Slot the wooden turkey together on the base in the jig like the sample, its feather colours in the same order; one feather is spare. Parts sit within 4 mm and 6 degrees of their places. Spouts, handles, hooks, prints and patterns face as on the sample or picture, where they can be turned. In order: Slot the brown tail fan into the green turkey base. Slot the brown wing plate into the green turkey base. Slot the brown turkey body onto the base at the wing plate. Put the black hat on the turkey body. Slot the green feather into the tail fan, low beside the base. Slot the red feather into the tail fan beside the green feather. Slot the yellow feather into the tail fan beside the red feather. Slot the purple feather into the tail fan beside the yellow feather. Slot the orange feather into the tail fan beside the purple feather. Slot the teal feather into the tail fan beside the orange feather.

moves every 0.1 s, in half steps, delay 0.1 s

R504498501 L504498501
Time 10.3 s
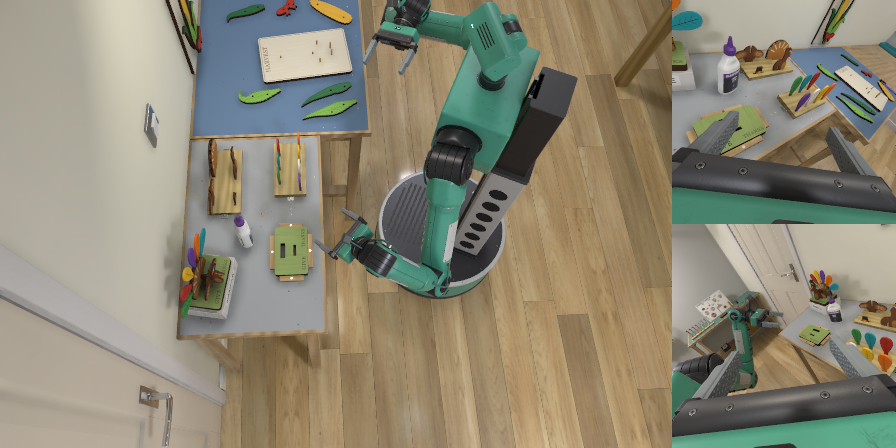C567 R539820509455526415419528551110e562880611 L501872407439546565564480574110e584925383

R504496501 L504494501
R504486501e500490500 L502484500e498488500
R502474500e502476500 L502472500e500474502
R504462501e502466500 L504462501e502464502
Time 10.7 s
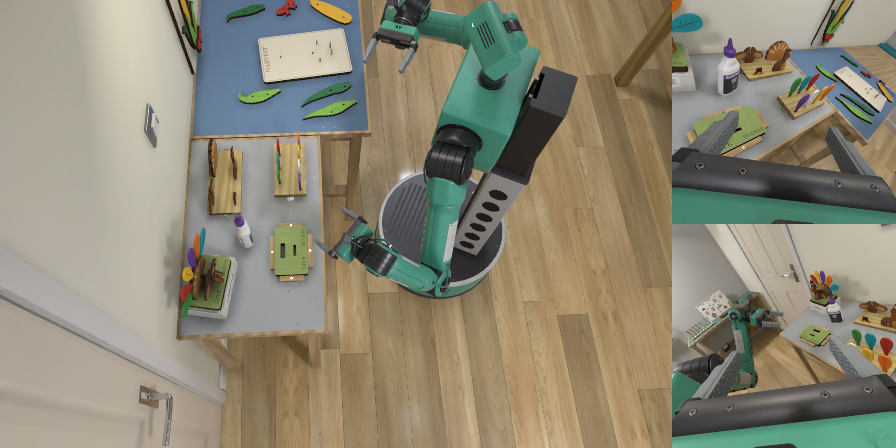C567 R538818509455526415419528551110e561879611 L501870407439546565564480574110e583923383

R503454503e500458500 L503454503e498458498
R503444503e494448499 L502444502e492452490
R504450501e496454499 L502450500e495456495
R504458501e500460500 L502458500e500460500
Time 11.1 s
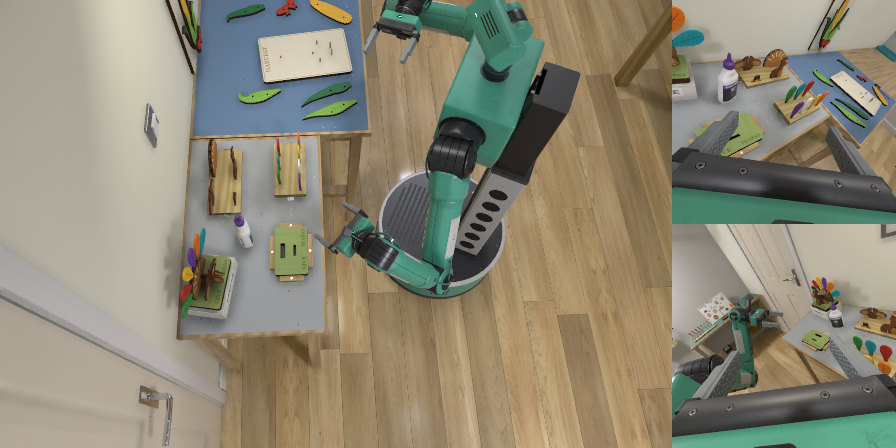C567 R538808509455526415419528551110e561869611 L501860407439546565564480574110e583914382

R504460501e502462500 L504458501e500460500
R504458501e500462500 L504456501e498460500
R504458501e500462500 L504456501e498460500
R504460501e502464500 L504460501e502462502
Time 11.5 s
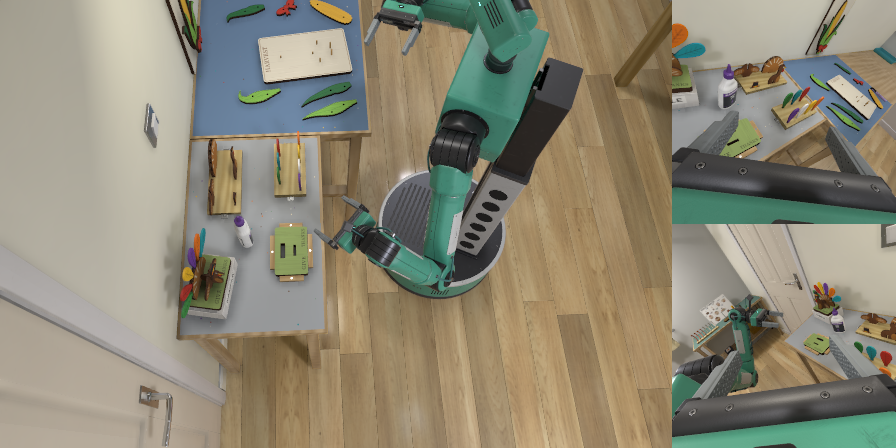C567 R538799509455526415419528551110e561860611 L501851407439546565564480574110e582905382

R504458501e502462500 L504458501e500460500
R503458503e502462500 L502458502e500460500
R503458503e502462500 L502458502e500460500
R504460501e502462500 L504458501e500460500
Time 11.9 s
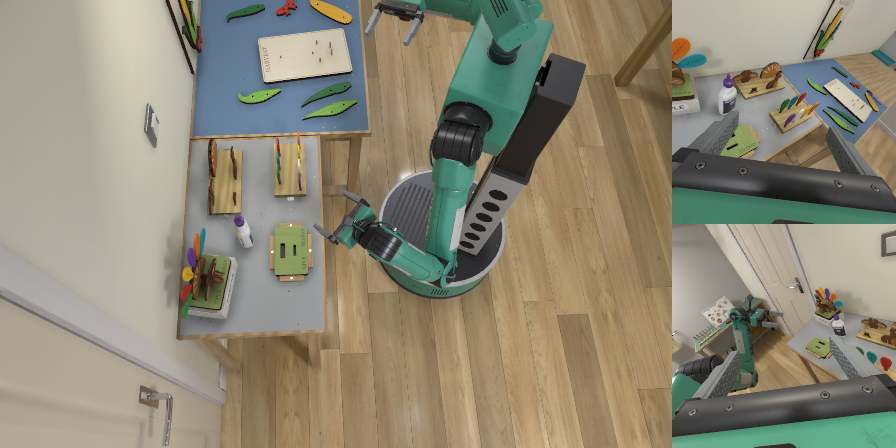C567 R538788509455526415419528551110e561848611 L501840407439546565564480574110e583894382

R504460501e502464500 L504458501e500460500
R504460501e502464500 L504458501e500460502
R504464501e504468501 L504464501e503464505
R504474501e506478501 L504474501e507470508
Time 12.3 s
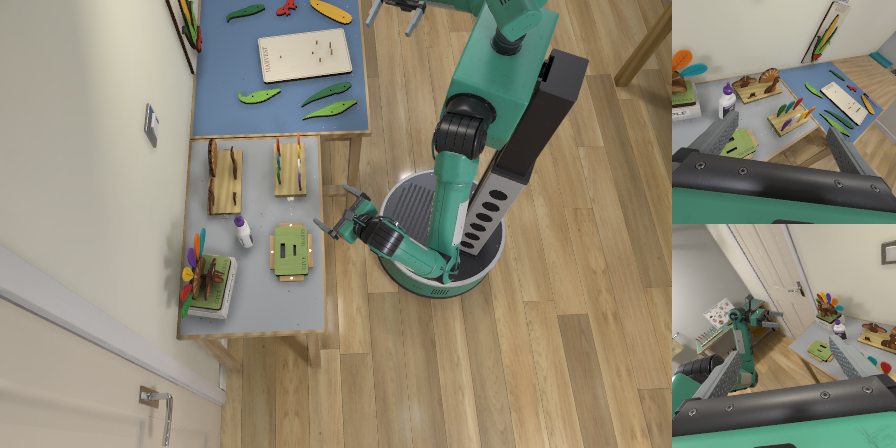C567 R538781509455526415419528551110e561842611 L501833407439546565564480574110e583887382

Le505484505
R503496503 L502496502
hold
hold
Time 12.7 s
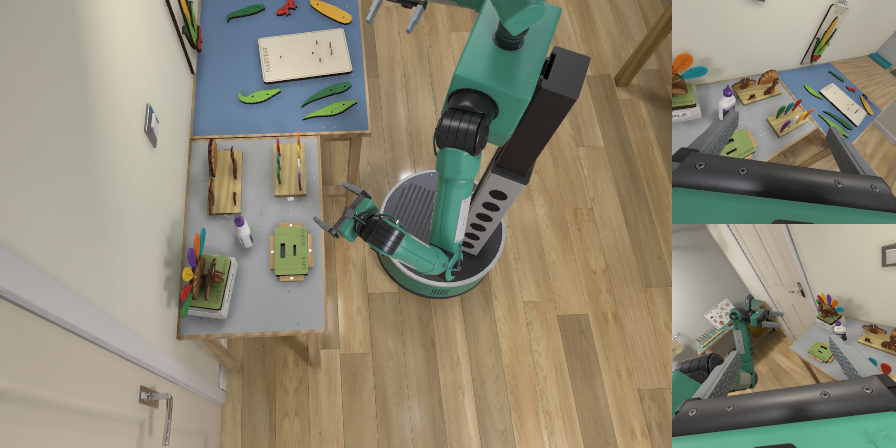C567 R539779509455526415419528551110e562839611 L501831407439546565564480574110e584883384

L504496501
hold
B501501503
B502504511
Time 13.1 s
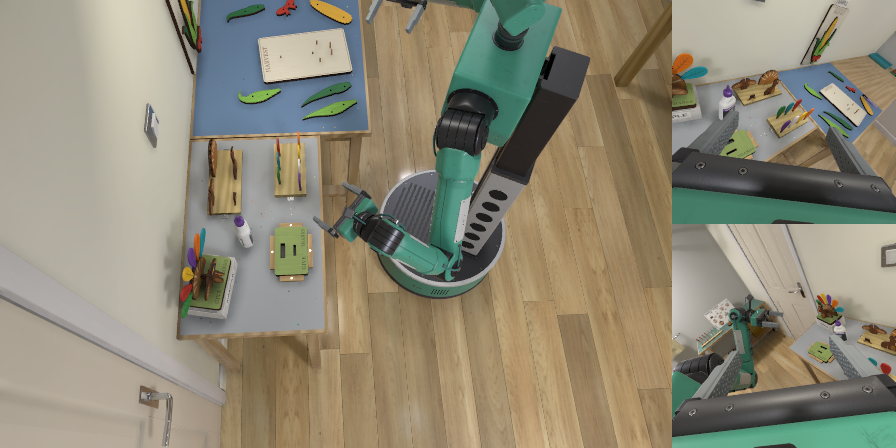C567 R538779509455526415419528551110e562839611 L501831407439546565564480574110e584883383

B503507521
B505511530
B507514539
B508517547
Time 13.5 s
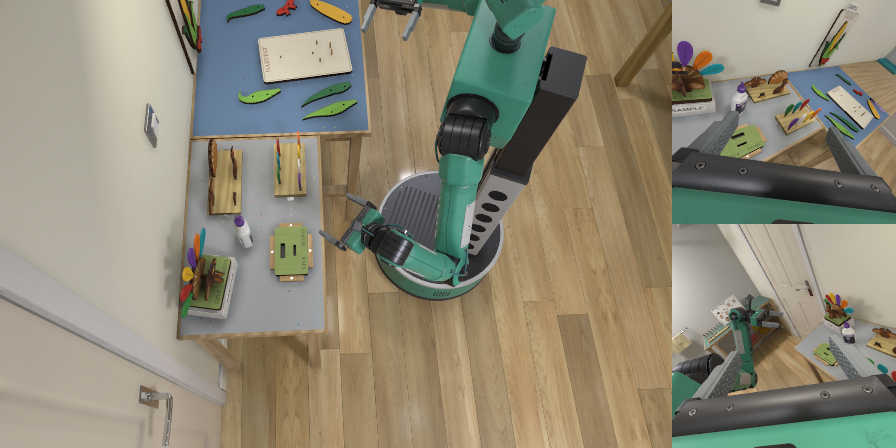C567 R535779500461525411415528545110e552839605 L505830395435546560559480579110e588883379

B509520555
B510522562
B510524568
B511526572
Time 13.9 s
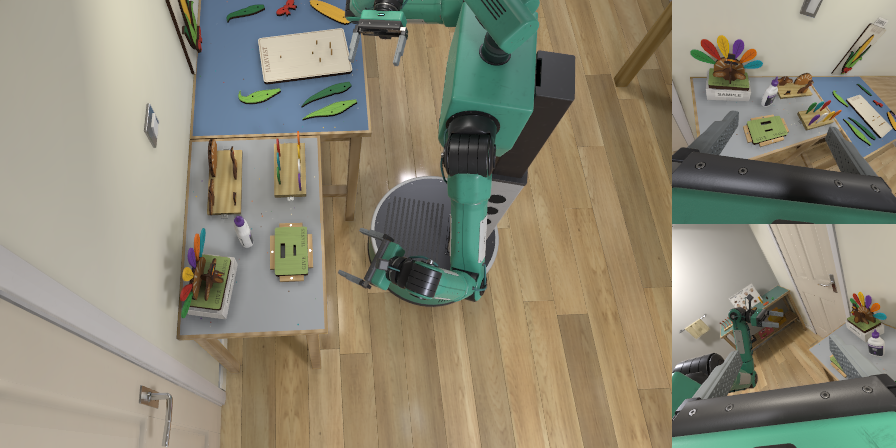C567 R527779476478526406409528529110e527839584 L516831368425546548544480588110e600883367

B512527575
B512528578
B512529578
B512529578
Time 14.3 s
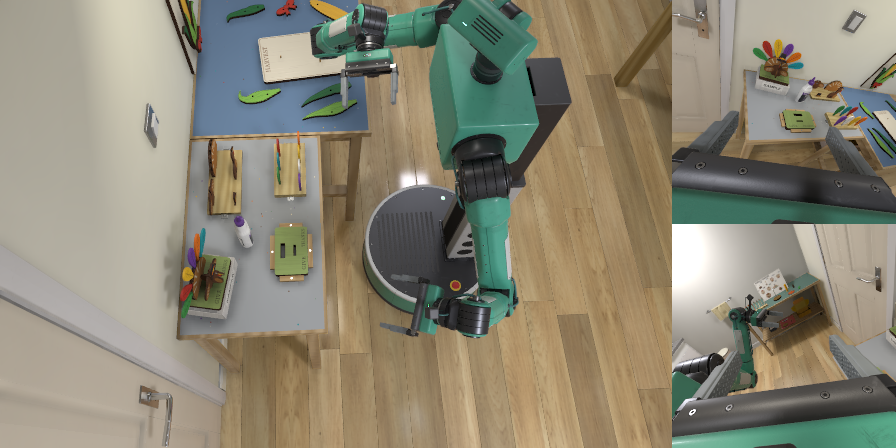C567 R524779443500526403404528507110e500839549 L539831336416546529522480596110e621883355

B512528577
B511526574
B510525570
B510523564
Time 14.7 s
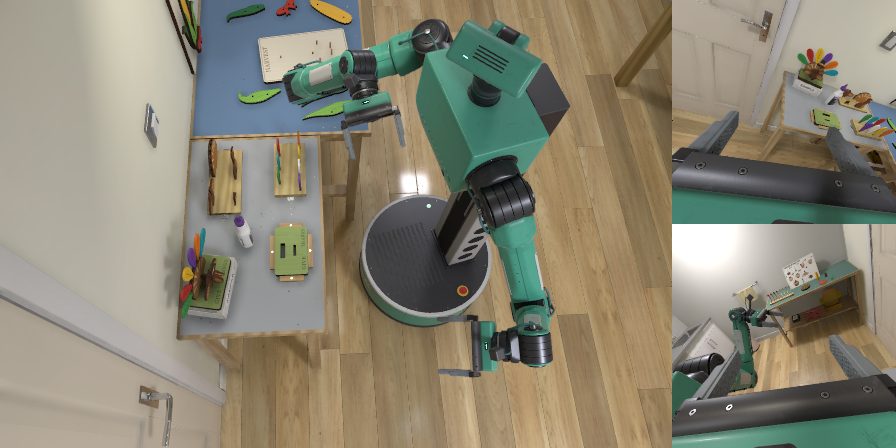C567 R531779407525526407406528482110e478839498 L573831307411546506497480598110e650883347

B509521558
B508518551
B507515544
B506512535
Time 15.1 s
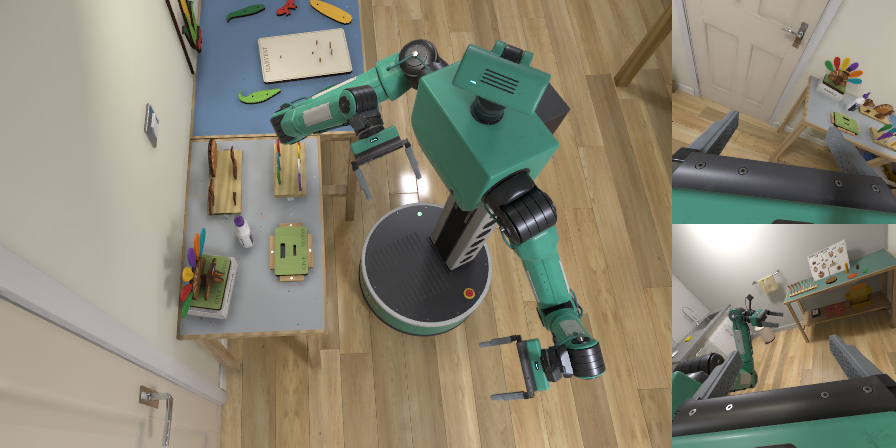C567 R540779386540526412410528467110e472839468 L597831295411546492481480596110e666883346

R501498506 B505509526
B503505516
hold
hold
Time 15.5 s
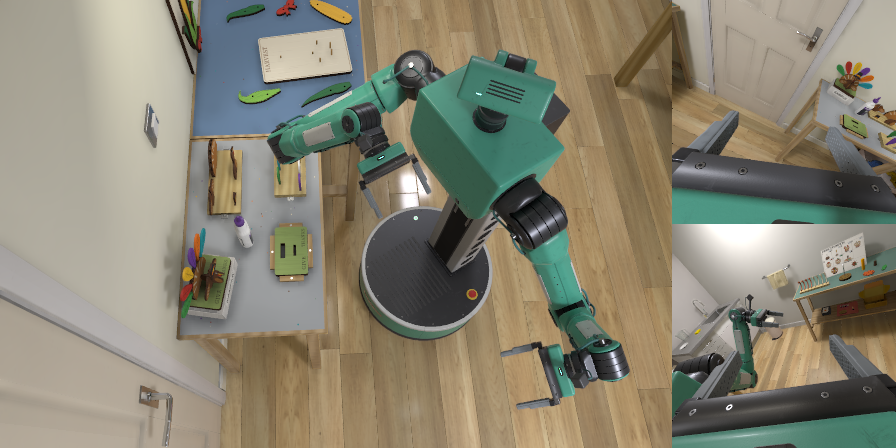C567 R543779380545526414412528462110e472839458 L605831291412546487476480595110e672883346

hold
hold
hold
E498500
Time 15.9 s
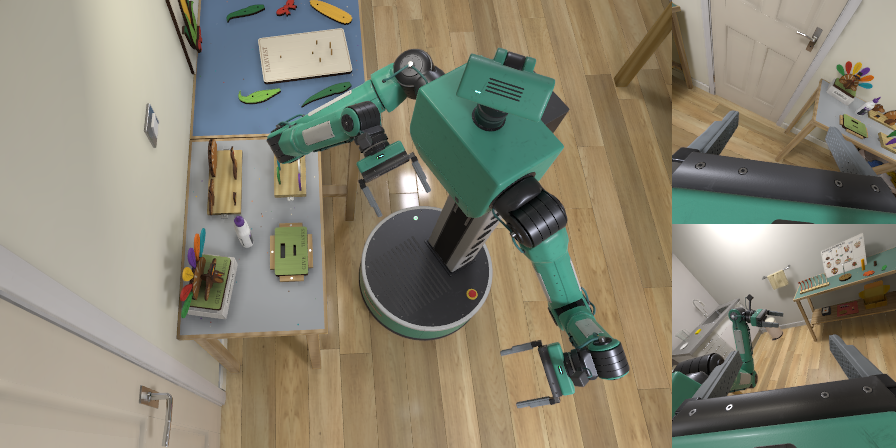C567 R543779380545526414412528462110e472839457 L605831292412546487476480595110e672883346

E485502
E459506
E427512
E396517
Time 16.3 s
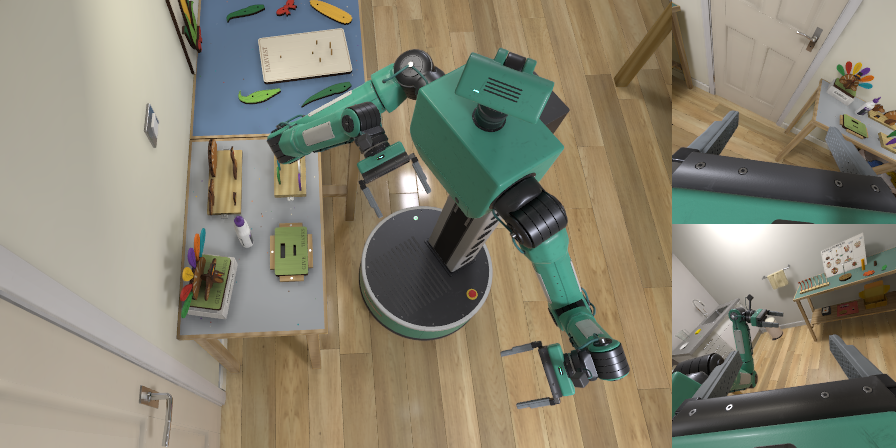C567 R543779380545526414412528462110e472839457 L605831292412546487476480595110e672883346

E371520
E355522
E350523
E356523
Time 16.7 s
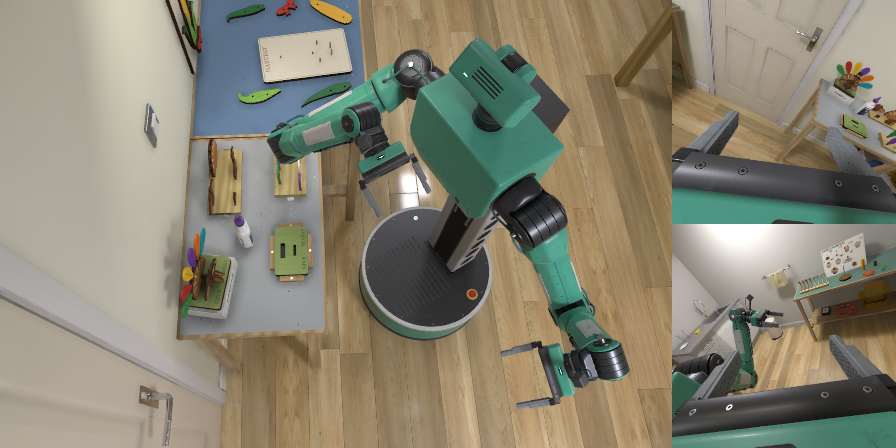C567 R543779380544526414412528463110e472839457 L605831292412546487476480595110e672883346

E373520
E399516
E433510
hold
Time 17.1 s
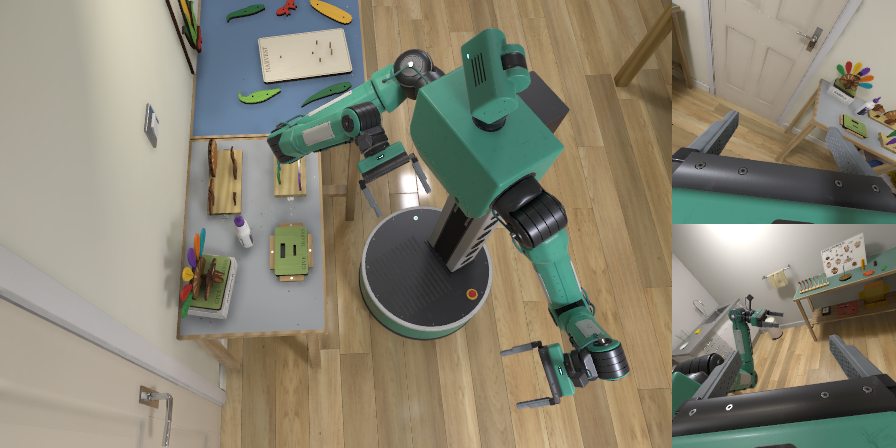C567 R543779380544526414412528462110e472839457 L605831292412546487476480595110e672883346

hold
hold
hold
hold
hold
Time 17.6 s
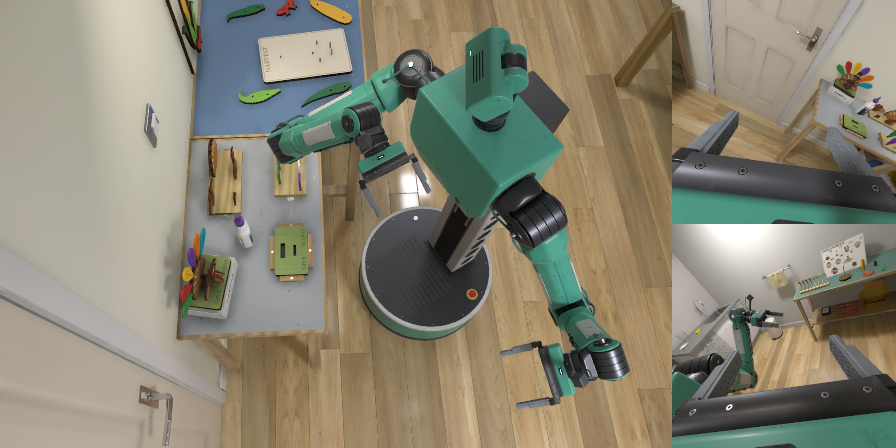C567 R543779380544526414412528462110e472839457 L605831292412546487476480595110e672883346

hold
R489490515500500500460
R478482526500500502460
R469488535500502502460
R460502542502502502460
R447518553502502502469
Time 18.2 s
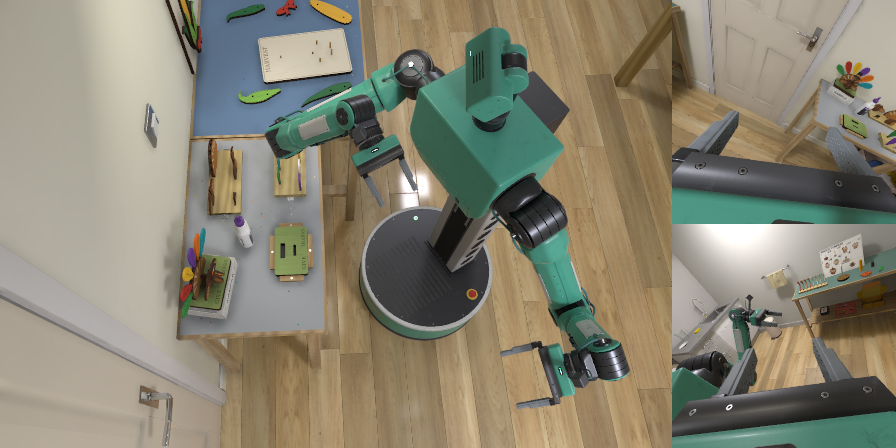C567 R539777384544526414411527463062e470837462 L605831292412546487476480595110e672883346

R438530562502502504500
R432538569502502504500
R431542571502504504500e520554601
R431546571502504504500
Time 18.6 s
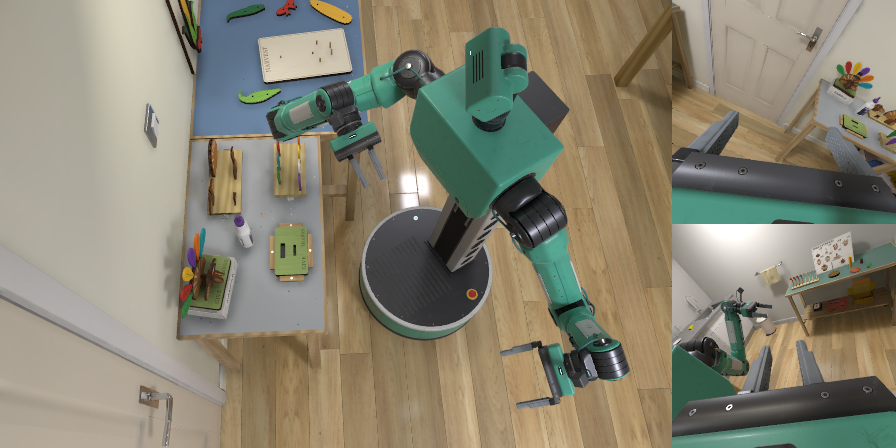C567 R525783397542529414410526465031e469845482 L605831292412546487476480595110e672883346

R432548569505504506500
R432548567505504506500
R432550569504504504500e547542592
R432554569505504506500e552542583
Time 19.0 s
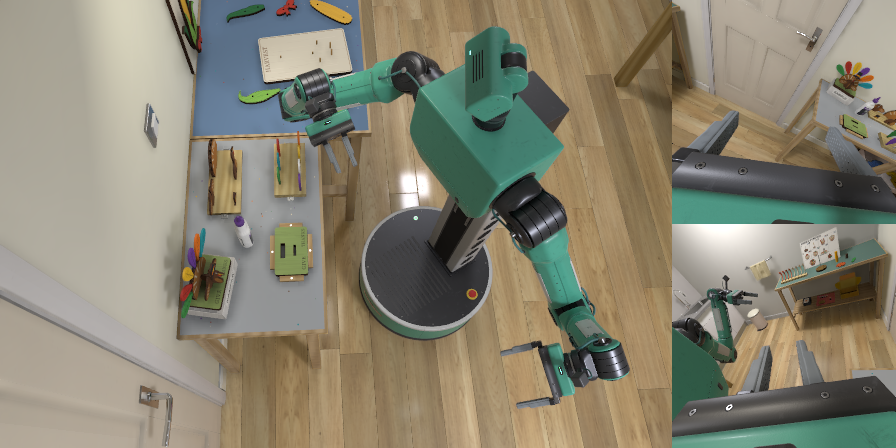C567 R507795414537533413408523470031e480858510 L605831292412546487476480595110e672883346

R432556567505504506500e554536577
R432556567505504506500e555532571
R434558567505504506500e556530561
R436560567505504506500e555526553
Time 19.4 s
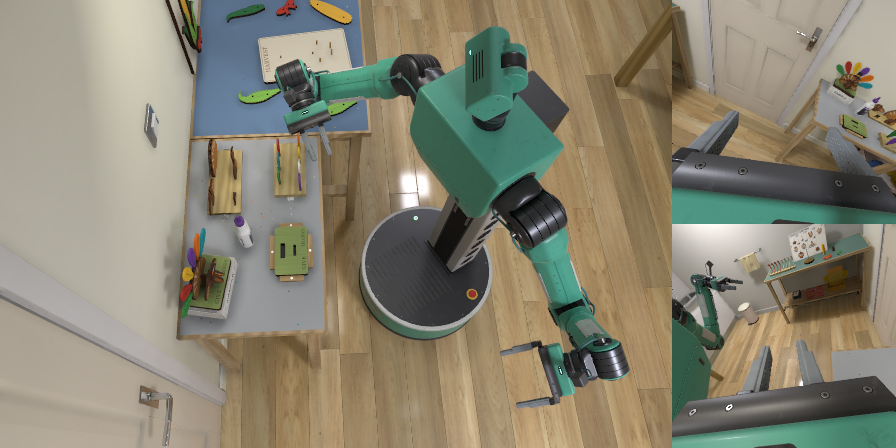C567 R494806427533536413406521473031e489864522 L605831292412546487476480595110e672883346

R434562565505506506500e553524545
R434562565505506506500e548520538
R436564565507506505500e545518532
R436564563507506505500
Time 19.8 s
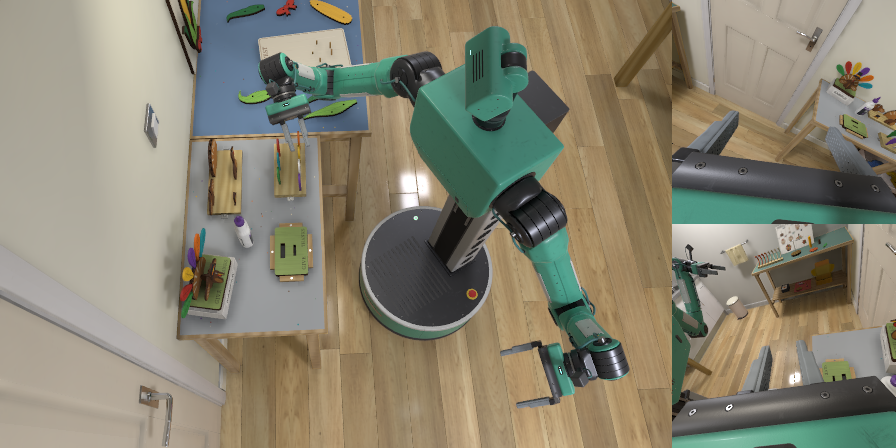C567 R479819442528540413404518477031e501870533 L605831292412546487476480595110e672883346

R436564561505504506500
R436566563505504508500
R436566561505506508500
R436564561505506506500
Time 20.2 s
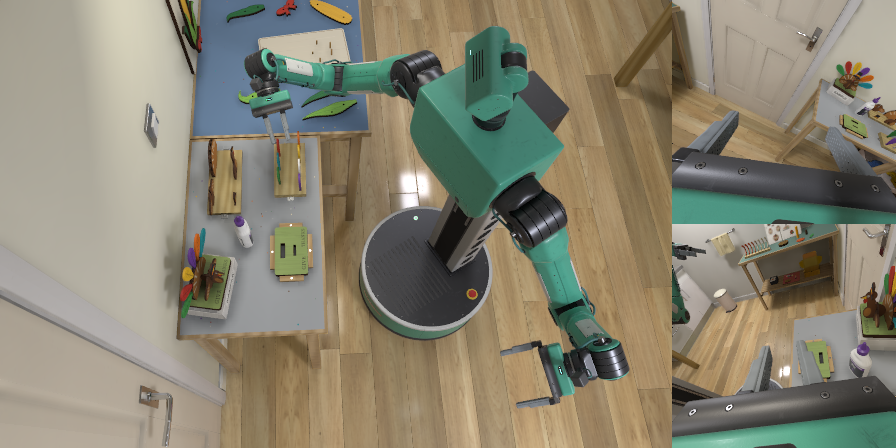C567 R465834455523544414403514481031e509873539 L605831292412546487476480595110e672883346

R436566561507506505500e518482540
R435564559507506505500e512476543
R437564558505506506500
R435564559505506506500
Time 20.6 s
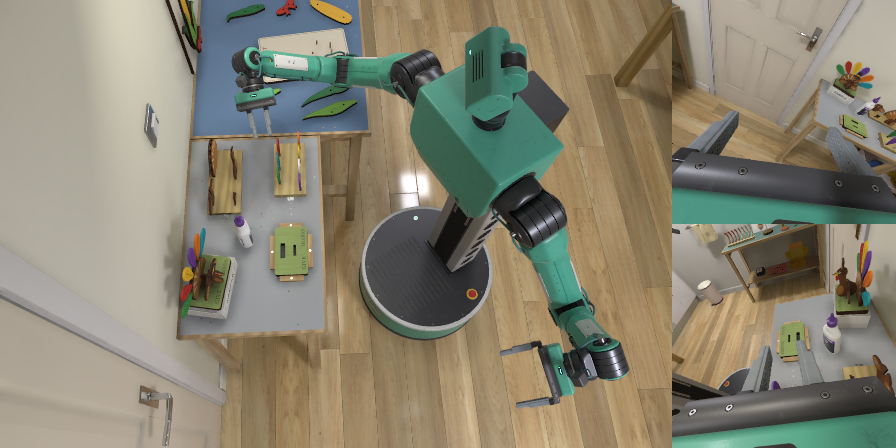C567 R450848469518549414402511486031e513870546 L605831292412546487476480595110e672883346

R435564557505504506500
R435564557505504506500
R435566557505506506500
R435566555505506506500
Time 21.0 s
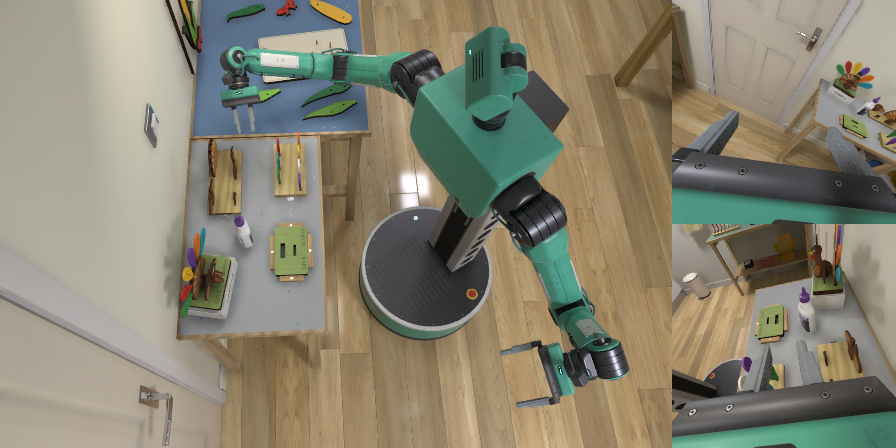C567 R435863482513551415401507489031e512868547 L605831292412546487476480595110e672883346

R433566553505504506500e473488489
R433566551505504506500e466486483
R434568549505506506500e462486480
R438568544505506506500
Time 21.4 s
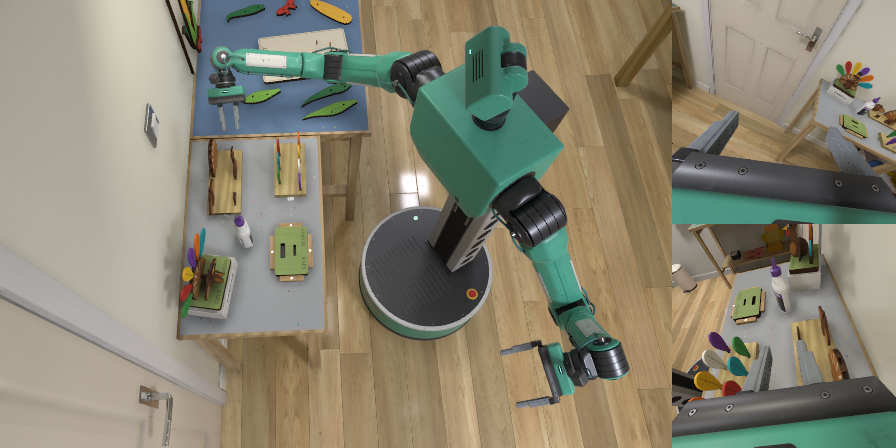C567 R418881495508554417400503493031e504864544 L605830292412546487476480595110e672883346

R441566536
R450558521502502504500
R463550508504504504500
R475542492
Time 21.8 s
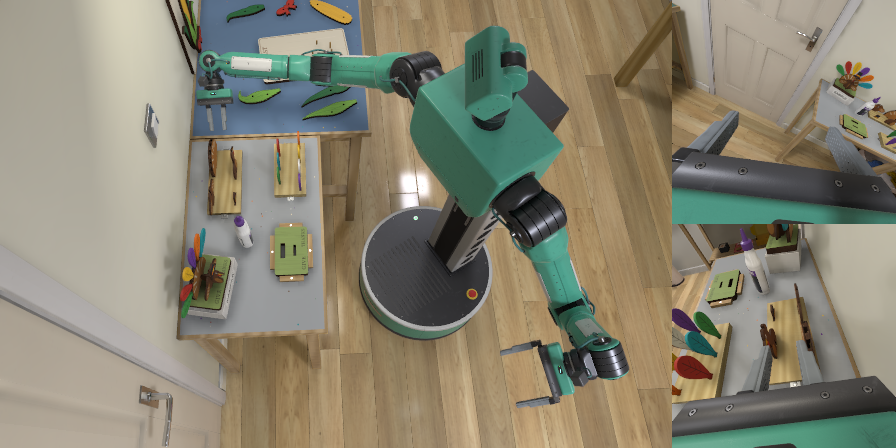C567 R407894502505556417400501495031e497861539 L605830292412546487476480595110e672883346

R486532485
R495516488
R500504496
hold
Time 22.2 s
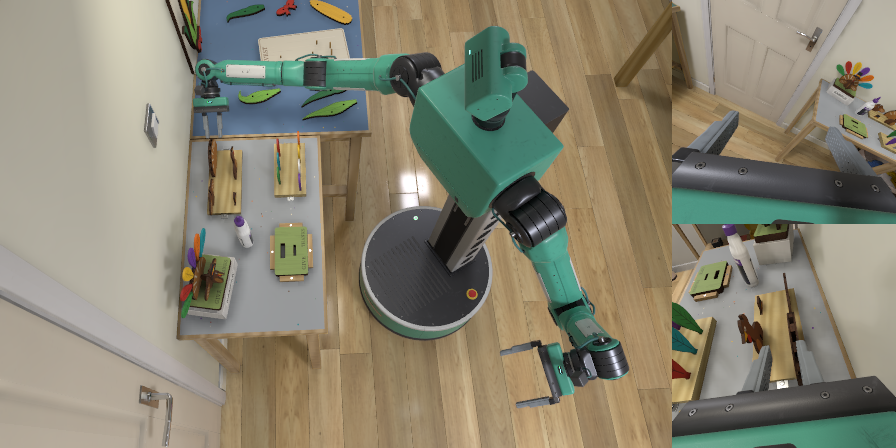C567 R403901500504557418400501496031e493861534 L605830292412546487476480595110e672883346

hold
R502496500
hold
R502494500
R504494500
hold
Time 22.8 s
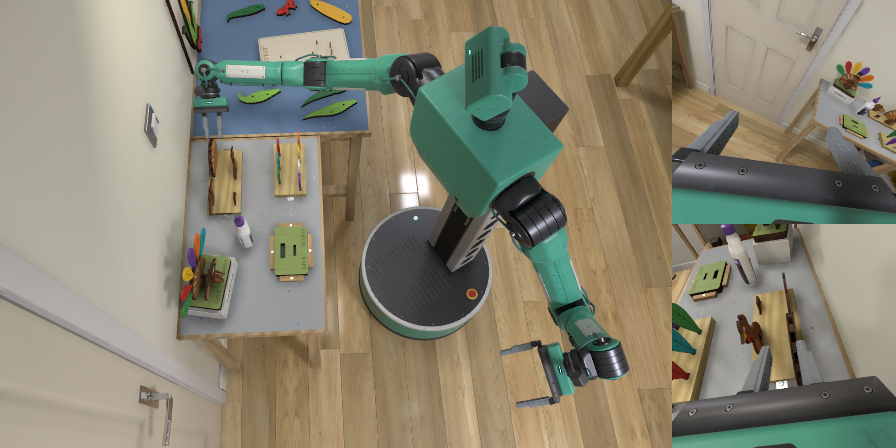C567 R403901500504557418400501496031e493861535 L605830292412546487476480595110e672883346

hold
hold
R491510487500500502500
R481524474
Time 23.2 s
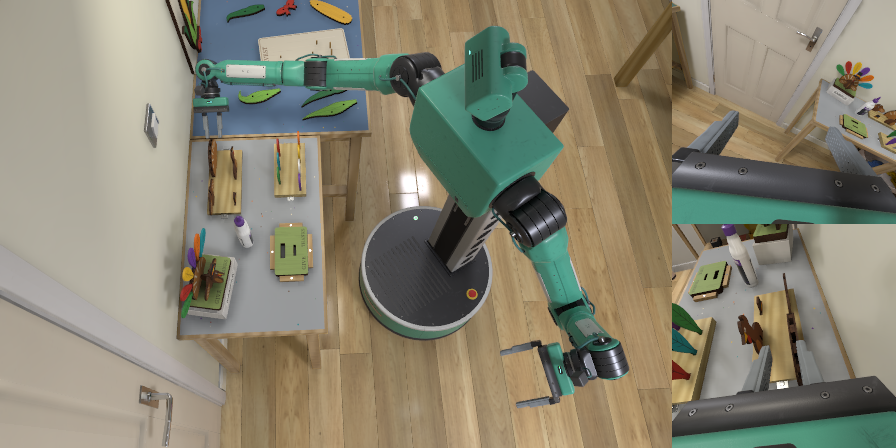C567 R402902499503557418400500496031e492861534 L605830292412546487476480595110e672883346

R486530461
R494530456
R500526460500502502500
R503522468
